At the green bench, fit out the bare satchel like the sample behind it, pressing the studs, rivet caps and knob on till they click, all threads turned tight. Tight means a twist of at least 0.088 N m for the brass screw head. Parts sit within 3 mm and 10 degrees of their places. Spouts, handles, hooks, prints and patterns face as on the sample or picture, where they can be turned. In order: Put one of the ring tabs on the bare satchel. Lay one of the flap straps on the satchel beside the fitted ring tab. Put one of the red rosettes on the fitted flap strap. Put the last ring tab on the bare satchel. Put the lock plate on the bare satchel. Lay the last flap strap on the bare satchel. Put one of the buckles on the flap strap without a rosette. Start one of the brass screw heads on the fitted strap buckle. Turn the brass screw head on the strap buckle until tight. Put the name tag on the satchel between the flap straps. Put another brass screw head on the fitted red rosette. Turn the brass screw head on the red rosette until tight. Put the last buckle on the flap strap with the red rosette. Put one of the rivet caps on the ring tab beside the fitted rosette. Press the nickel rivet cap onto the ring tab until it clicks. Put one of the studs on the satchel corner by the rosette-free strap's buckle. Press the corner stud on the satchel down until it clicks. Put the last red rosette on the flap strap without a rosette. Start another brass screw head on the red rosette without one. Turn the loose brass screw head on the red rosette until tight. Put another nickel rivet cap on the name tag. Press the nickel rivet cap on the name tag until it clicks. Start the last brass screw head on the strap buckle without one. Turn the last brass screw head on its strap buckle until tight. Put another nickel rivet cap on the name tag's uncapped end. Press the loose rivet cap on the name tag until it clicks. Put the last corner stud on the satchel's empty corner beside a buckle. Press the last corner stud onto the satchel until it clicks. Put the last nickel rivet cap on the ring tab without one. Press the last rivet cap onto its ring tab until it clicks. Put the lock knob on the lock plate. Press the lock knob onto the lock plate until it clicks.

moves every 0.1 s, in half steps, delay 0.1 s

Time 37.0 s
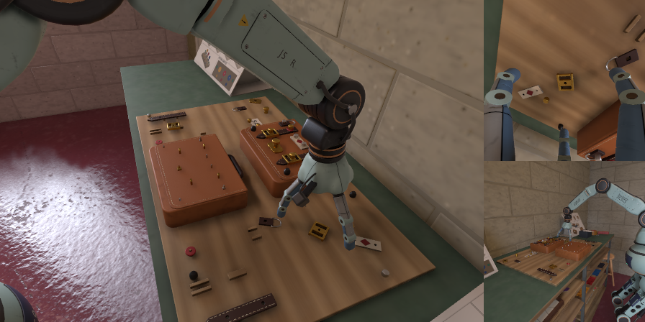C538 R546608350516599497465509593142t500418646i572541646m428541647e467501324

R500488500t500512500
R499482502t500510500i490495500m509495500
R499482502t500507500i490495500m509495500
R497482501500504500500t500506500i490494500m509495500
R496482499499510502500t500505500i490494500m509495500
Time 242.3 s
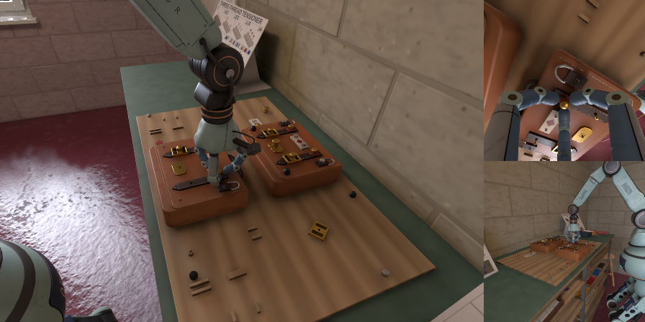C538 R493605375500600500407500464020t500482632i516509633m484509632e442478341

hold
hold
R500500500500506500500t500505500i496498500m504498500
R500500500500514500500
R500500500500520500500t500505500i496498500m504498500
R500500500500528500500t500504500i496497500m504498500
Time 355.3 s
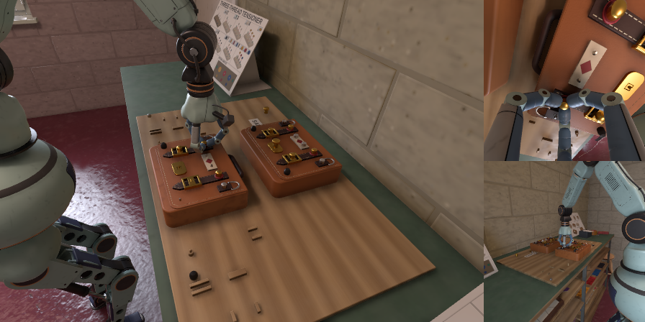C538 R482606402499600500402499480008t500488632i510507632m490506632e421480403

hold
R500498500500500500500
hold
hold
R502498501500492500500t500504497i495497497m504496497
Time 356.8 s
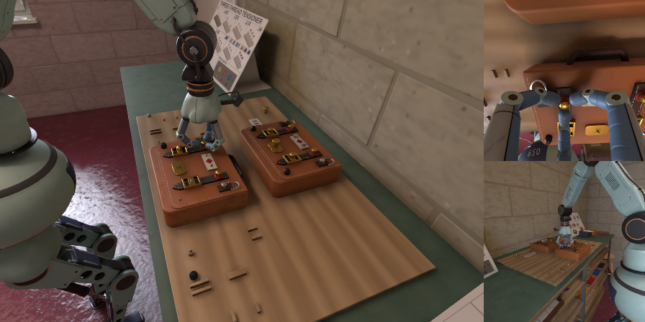C538 R482605402500600499488499401018t500483632i515509632m485508632e421479403

R500500500500394500500t500499501
R500500500500394500500
R500500500499392502500
R500500500499392502500
R500500500502392501500
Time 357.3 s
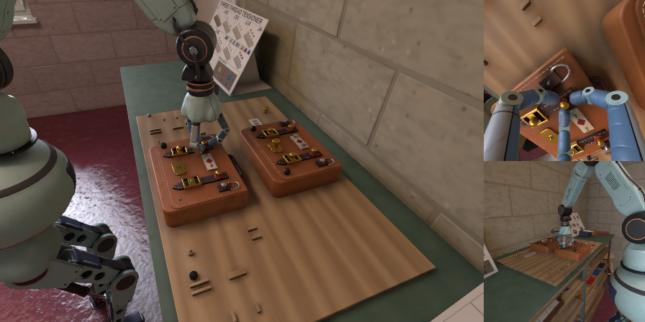C538 R482605402500600499577499436020t500482633i515509633m484509633e421479404

R500500500502392501500
R500500500500392500500
R500500500500392500500
R500500500500392500500
R500500500500392500500
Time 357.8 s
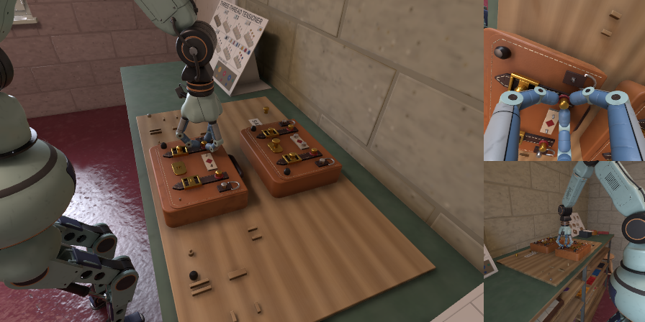C538 R482605402500600500595500530020t500482633i515509633m484509633e421479403

R500500500500392500500
R500500500499392502500
R500500500499392502500
R500500500500394500500
R500500500500394500500
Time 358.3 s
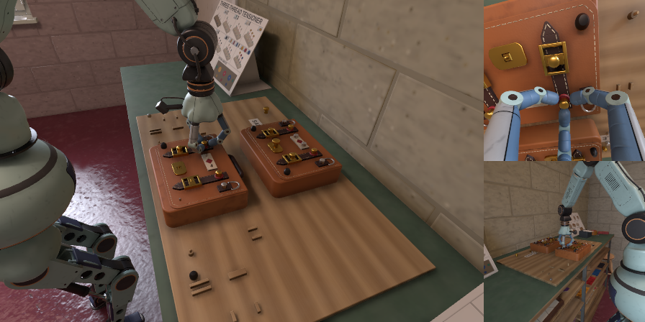C538 R482605402499600499516501599020t500482633i515509633m484509633e421479403

R500500500500392500500
R500500500500390500500
R500500500500392500500
R500500500500392500500
R500500500500392500500
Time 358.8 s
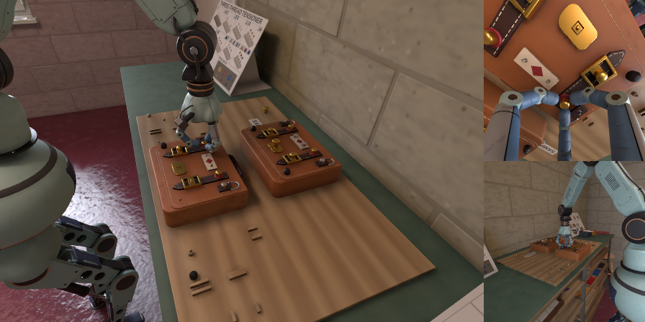C538 R482605402500600499432500573020t500482633i515509633m484509633e421479403

R500500500500400500500
R500500500500438500500
R500500500500476500500
hold
hold
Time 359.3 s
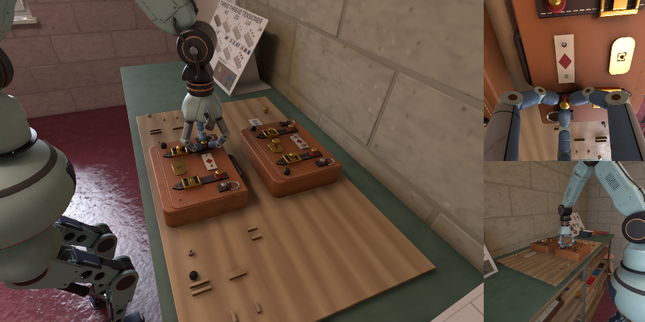C538 R482605402500600499403500523020t500482633i515509633m484509633e421479403

R500500500500508500500t500505500i495498500m504497500
R500500500500514500500
R500500500500520500500t500505500i495497500m504497500
R500500500500528500500t500505500i500499500m505498500
R499500502500544500500t500500499i499499499m501500499
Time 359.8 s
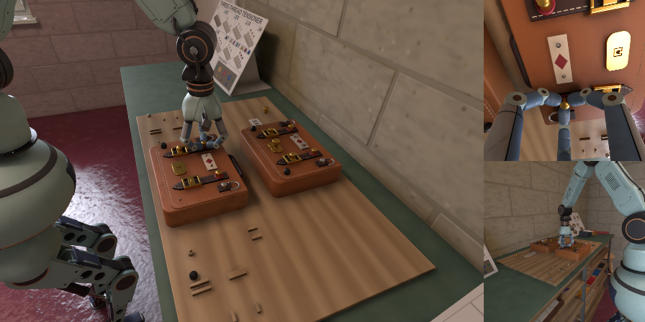C538 R482605402500600499407500537011t500487634i512507634m488507633e421479403

R499502502500560500500t500503497i494497496m504497496
R500502500500580500500t500506495i489495493m507495493
R500500500500596500500t500508495i488494492m509494493
R500500500500604500500
R500498500500606500500
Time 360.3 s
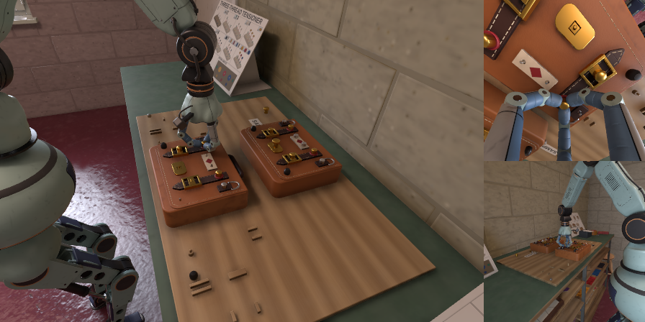C538 R482606402499600499450500587008t500488632i511506632m489506632e421479403

R502498501500606500500
R502498501500606500500i490496493m510495493
R500498500498604499500t500507495
R500498500498604499500
R500498500501606498500
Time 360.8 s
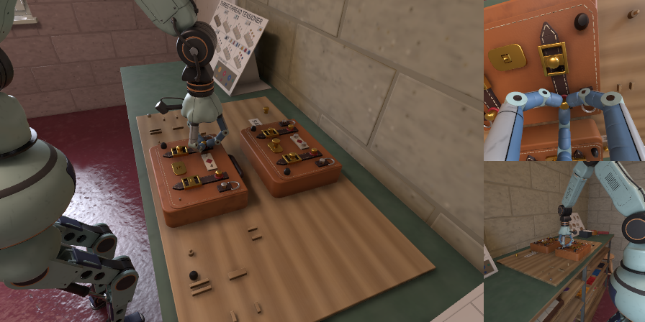C538 R482606402499600499553501585008t500488632i511506632m489506632e421479404

R500498500501606498500
R500498500500606500500
R502498501500604500500
R500498500500604500500
R500498500500604500500i489496493m509494493
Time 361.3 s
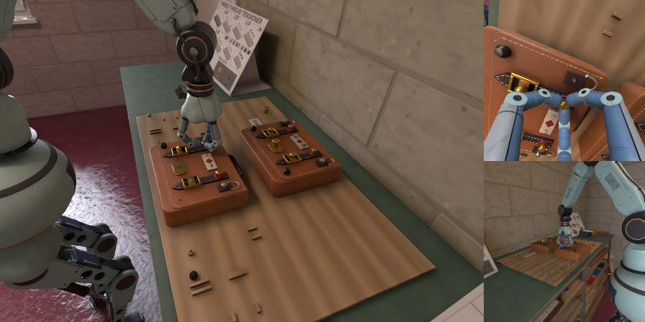C538 R482606402500600499600500503008t500488632i511506632m489506632e421479403

R500498500500604500500
R500498500500604500500
R500498500500604500500
R500498500500604500500
R500498500498604499500
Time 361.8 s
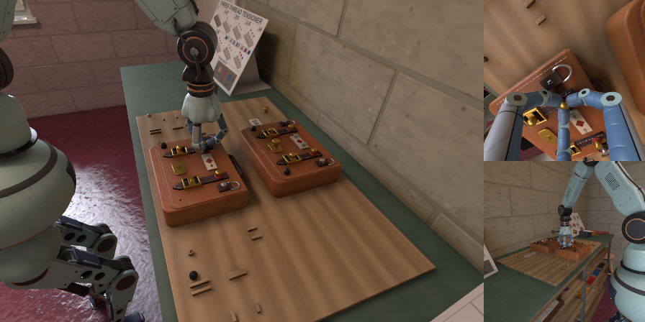C538 R482606402499600500566500425008t500488632i510506632m489506632e421480403

R500498500498604499500
R500498500501604498500
R500498500501606498500
R500498500500606500500
R499498502500604500500
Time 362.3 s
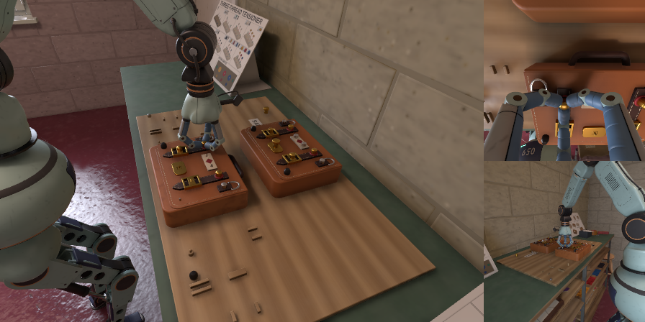C538 R482606402500600500475500403008t500488632i510506632m489506632e421479403

R499498502500604500500
R499498502500604500500
R499498502500606500500
R499498502500598500500
R499498502500562500500
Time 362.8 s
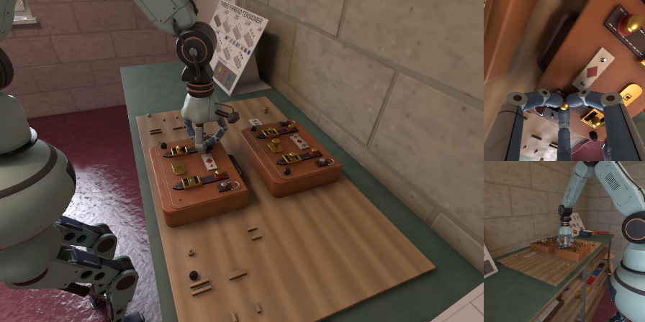C538 R482606402500600500404500474008t500488632i510506632m489506632e421479403

hold
hold
hold
R499498502500492500500t500505497i491497495m509495494
R499498502500484500500t500502499i496498498m504498498
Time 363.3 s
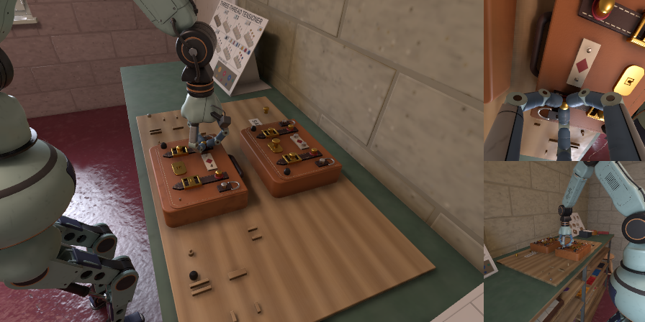C538 R482606402500600500401500483008t500488632i510506632m489506632e421479403

R499498502499468502500t500499500i501500500m499500500
R499500502499448502500t500497500i502501500m498501500
R499500502500424500500t500496499i503502499m496502499
R500500500500404500500
R500500500500394500500i502501500m498501500
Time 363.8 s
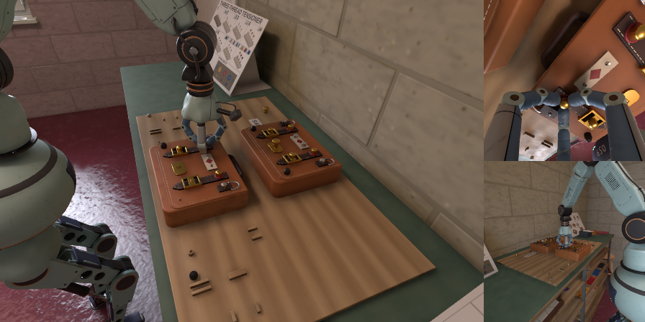C538 R482605402500600499426499432016t500484632i514508632m485507632e421479403

R500500500500392500500t500499500i502501500m499501500
R500500500500392500500t500499501m500501501
R500500500500394500500
R500500500502392501500
R500500500502392501500
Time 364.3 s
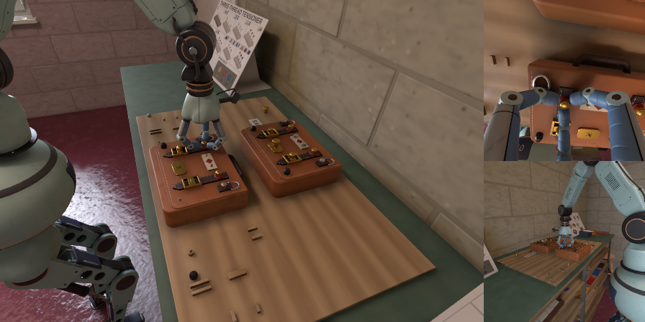C538 R482606402500600499507499400019t500482633i515509632m485509633e421479404

R500500500500392500500i500500501
R500500500500392500500
R500500500500392500500
R500500500500392500500
R500500500500392500500
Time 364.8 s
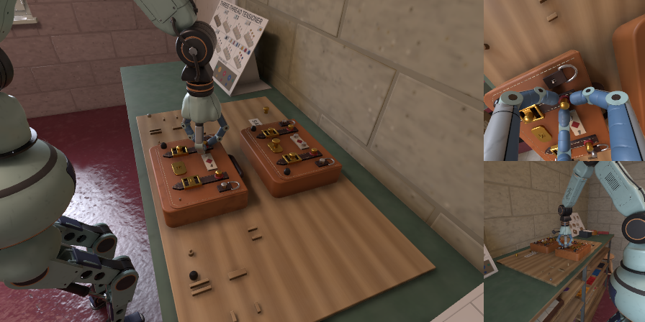C538 R482606402500600500592500462020t500482633i515509633m485509633e421479403

R500500500500392500500
R500500500499392502500
R500500500499392502500
R500500500500392500500
R500500500500394500500
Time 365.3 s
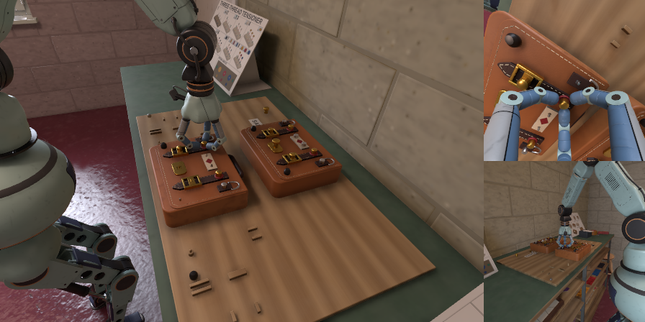C538 R482606402500600499582501558020t500482633i515509633m485509633e421479403

R500500500500392500500
R500500500500392500500
R500500500500394500500
R500500500500392500500
R500500500500392500500
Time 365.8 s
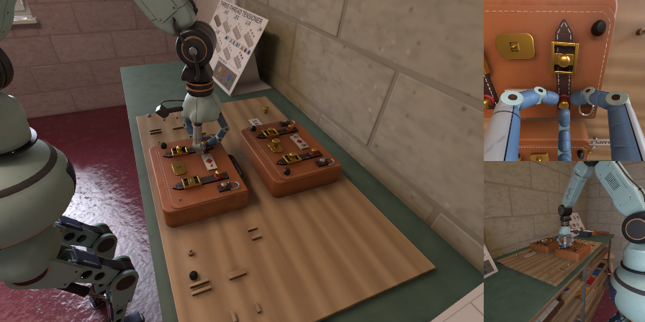C538 R482605402500600500495500600020t500482633i515509633m485509633e421479403

R500500500500392500500
R500500500500392500500
R500500500500392500500
R500500500500392500500
R500500500500400500500
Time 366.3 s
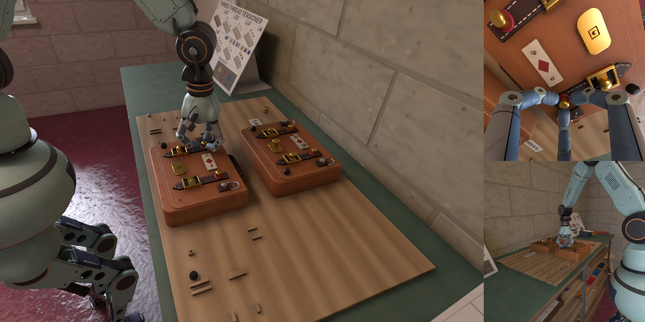C538 R482606402500600500419500558020t500482633i515509633m485509633e421479403

R500500500500436500500
hold
hold
hold
R500500500500508500500t500505500i495497500m505498500
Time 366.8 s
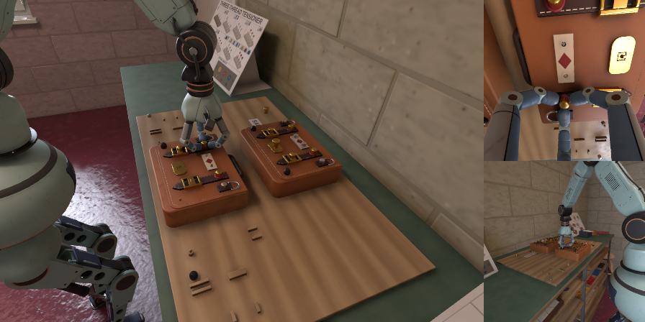C538 R482606402500600500403500523020t500482633i515509633m485509633e421479403

R500500500500514500500
R500500500500520500500t500505500i495497500m505497500
R500500500500528500500t500499500i499499500m505497500
R500500500500544500500t500502498i496498497m503498498
R500502500500560500500t500505496i492496494m506496494
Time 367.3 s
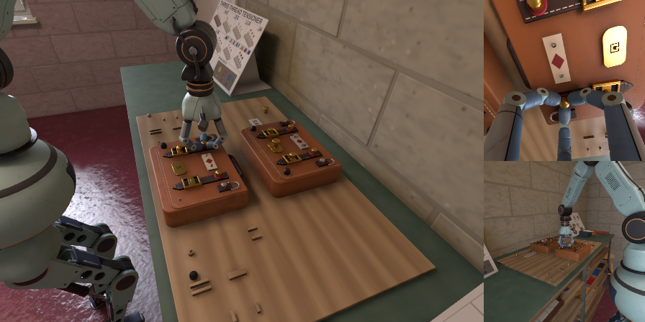C538 R482605402500600500409500542012t500485633i513507634m489507634e421479403

R500502500500580500500t500506496i491495493m507496493
R500500500500596500500
R500498500500602500500t500506496i491496494m508495494
R500498500500606500500t500507496i490496494
R500498500500606500500i490495493m509494493
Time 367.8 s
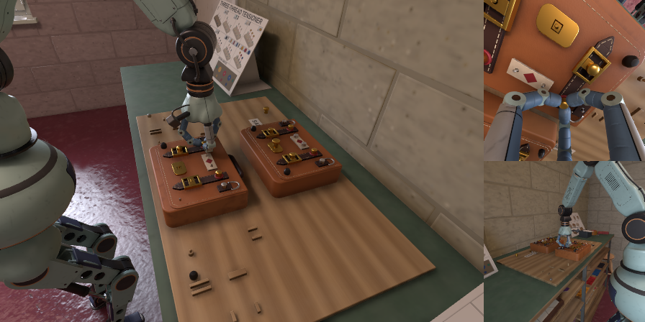C538 R482606402500600500468500595009t500487632i511506632m490506632e421479403

R500498500500604500500
R500498500500606500500
R500498500500606500500
R500498500500606500500
R500498500500606500500
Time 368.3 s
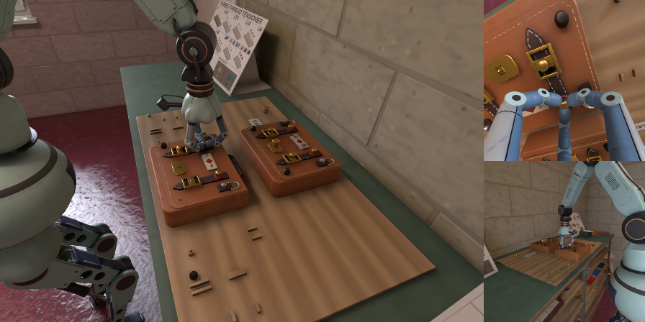C538 R482606402500600499561501579008t500487632i511505632m490506632e421479403

R500498500500606500500
R500498500500606500500
R500498500500604500500
R500498500500604500500
R499498502501606498500
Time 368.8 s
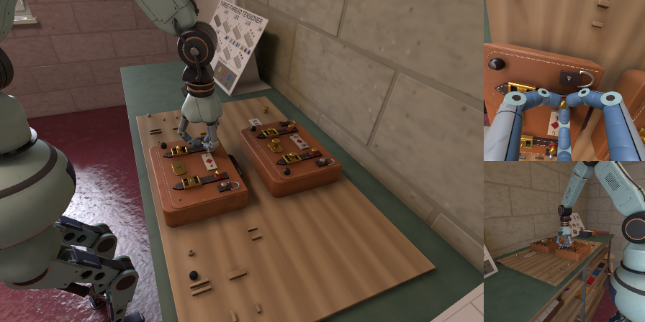C538 R482606402499600499599501484008t500487632i511505632m490506632e421480403

R499498502499606497500
R499498502500604500500i491496494
R499498502500604500500
R500498500500604500500
R499498502500604500500
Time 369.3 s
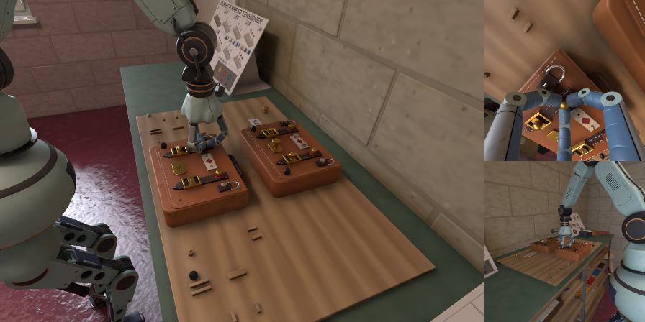C538 R482606402500600500542500409008t500487632i510506632m490507632e421479403

R499498502500606500500
R499498502500606500500
R499498502498606499500
R499498502498604499500i490496494m509492492
R499498502500606500500
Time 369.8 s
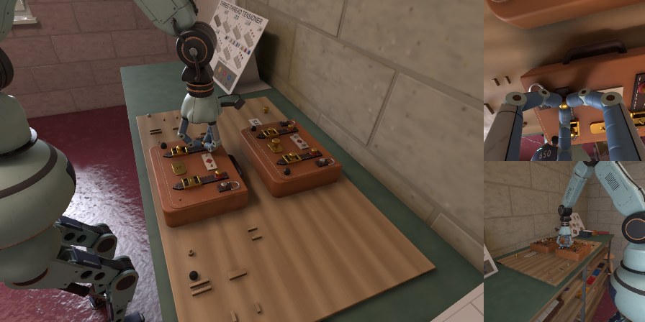C538 R482606402500600499448499414008t500487632i511506632m490507632e421479403

R500498500500606500500
R499498502500606500500
R499498502500598500500
R499498502500562500500
hold
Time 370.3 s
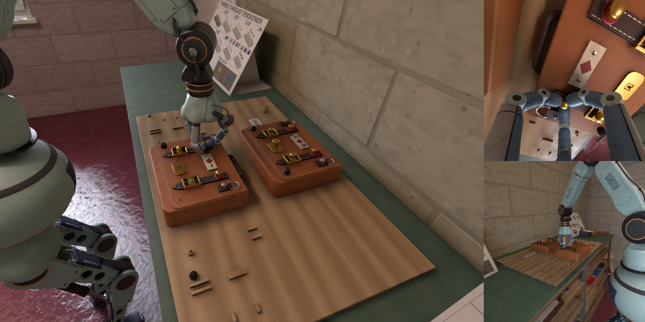C538 R482606402500600500401500483008t500487632i511505632m490506632e421479403

hold
hold
R500498500500492500500t500503498i494499497m505496496
R500498500500484500500t500500501i499500500m501500500
R500498500500468500500t500498500i502501500m498501500
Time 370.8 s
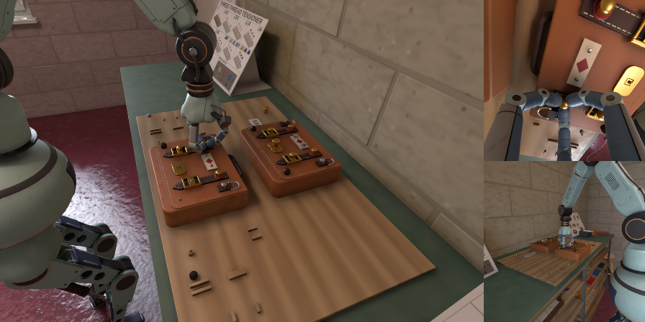C538 R482606402500600500402500479009t500487632i511506632m489506632e421479403

R500500500500450500500t500496500i504501500m497502500
R500500500500428500500i503501499m497502499
R500500500500408500500
R500500500500398500500i502501500
R500500500500398500500
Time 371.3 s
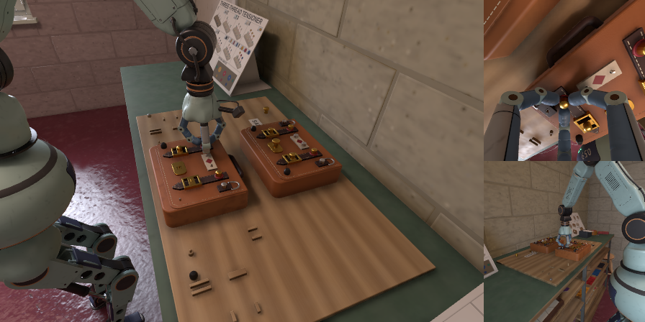C538 R482605402500600500439500421017t500483632i515508632m486508632e421479403

R500500500500398500500t500499500i501501500
R500500500499398502500m499500500
R500500500499396502500i500501500
R500500500500398500500
R500500500500398500500
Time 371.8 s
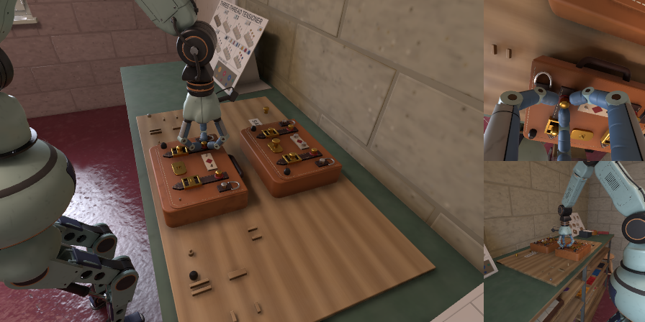C538 R482605402500600499530499405019t500482632i515509632m485509632e421479403

R500500500500398500500
R500500500502398501500
R500500500502398501500
R500500500500396500500
R500500500500398500500
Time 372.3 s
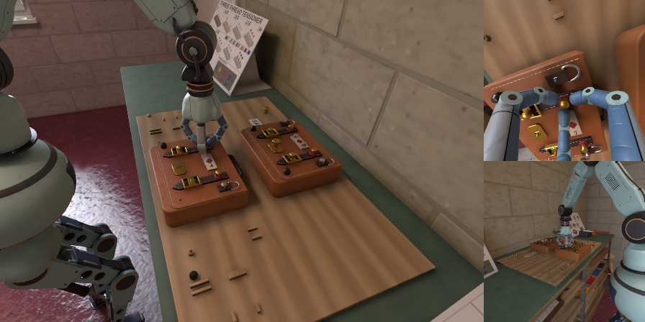C538 R482605402500600500595500470019t500482632i515509632m485509632e421479403

R500500500500398500500
R500500500500396500500
R500500500500398500500
R500500500499398502500
R500500500499398502500
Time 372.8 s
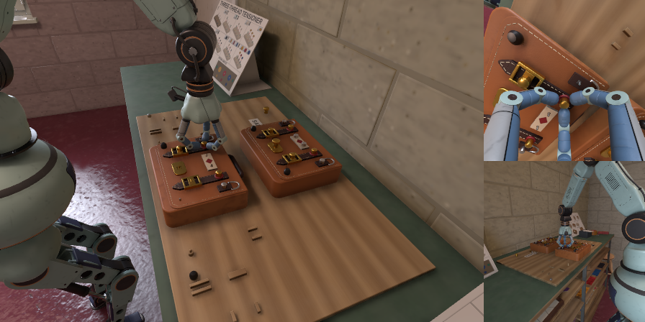C538 R482605402500600500585500552019t500482632i515509632m485509632e421479403

R500500500500398500500
R500500500500398500500
R500500500500398500500
R500500500500398500500
R500500500500398500500
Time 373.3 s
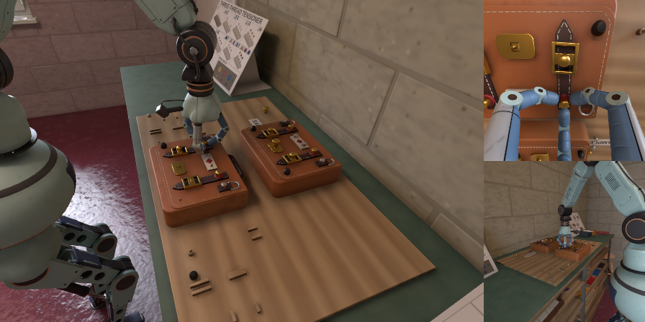C538 R482605402500600499506501600019t500482632i515509632m485509632e421479403

R500500500500396500500
R500500500500402500500
R500500500500440500500
hold
hold
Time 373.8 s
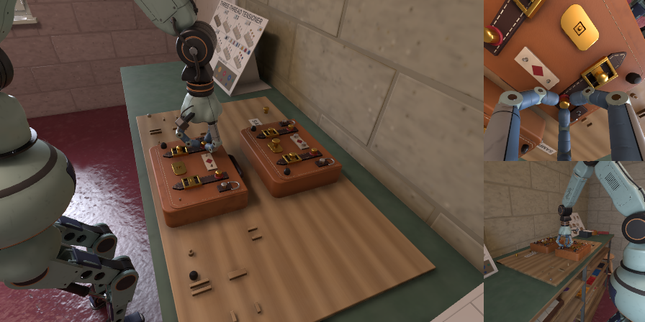C538 R482605402500600500436500577019t500482632i515509632m485509632e421479403

hold
R500500500500508500500t500505500i496498500m504498500
R500500500500514500500
R500500500500520500500t500505500i496498500
R500500500500528500500t500499500i496497500m504498500
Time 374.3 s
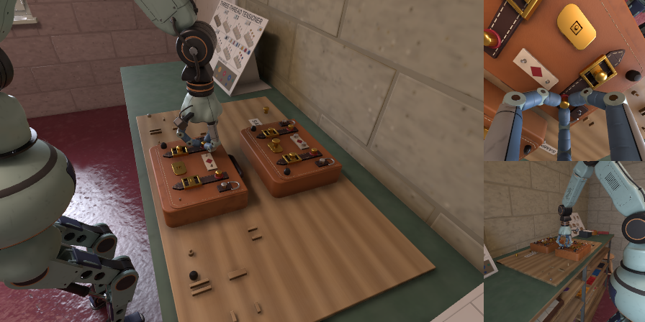C538 R482605402500600500444500583012t500486633i512507633m488507632e421479403

R500500500500544500500t500501499i498498499m502499499
R500500500500560500500t500506496i492496494m507496495
R500500500500582500500t500510493i487494489m512493490
R500500500500598500500t500511493i486493489m513492489
R500500500500606500500t500509494
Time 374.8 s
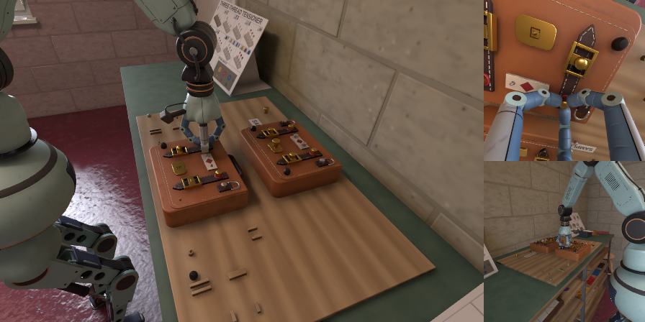C538 R482606402500600499495500600009t500487631i511506631m489507631e421479403

R500498500500608500500m512492490
R500498500500608500500
R500498500500606500500
R500498500500608500500
R500498500500608500500
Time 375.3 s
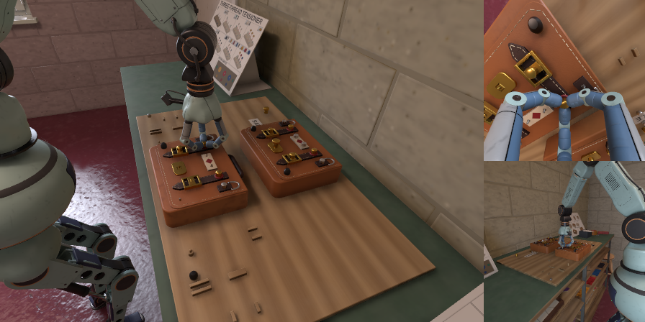C538 R482606402499600499581501559009t500487631i511506631m489507631e421479403

R500498500500608500500
R500498500501606498500
R500498500501608498500
R500498500500608500500
R500498500500608500500
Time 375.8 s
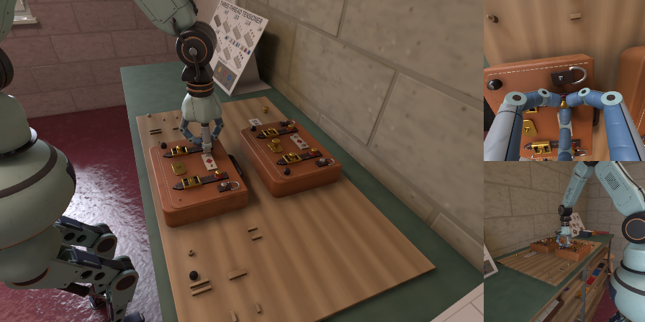C538 R482606402500600500589500454009t500487632i512504632m490508631e421479403

R499498502500608500500i486495490m511489490
R499498502500608500500
R500500500500608500500i485498489m510486489
R500500500500608500500
R499500502500604500500i484500490m508483489
